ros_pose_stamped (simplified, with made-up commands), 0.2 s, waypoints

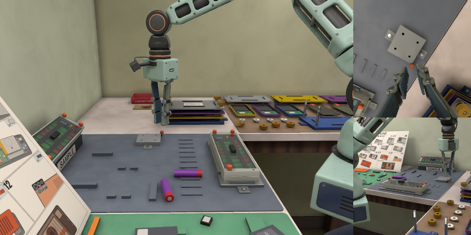R 563 111 888, 0 0 -100, 100 -6 0, 20. Base. Camera -9 705 1146, 62 -72 -30, -76 -65 0
pose: {position: {x: 0.5631, y: 0.1110, z: 0.8875}, orientation: {x: 0.728, y: 0.685, z: -0.003, w: 0.000}}
gripper: {position: 0.0205}
base: {forward: 0.0000, left: 0.0000, turn_left: 0.000}

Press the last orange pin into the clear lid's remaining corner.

pose: {position: {x: 0.5628, y: 0.1111, z: 0.8681}, orientation: {x: 0.728, y: 0.686, z: -0.002, w: 0.000}}
base: {forward: 0.0000, left: 0.0001, turn_left: 0.000}
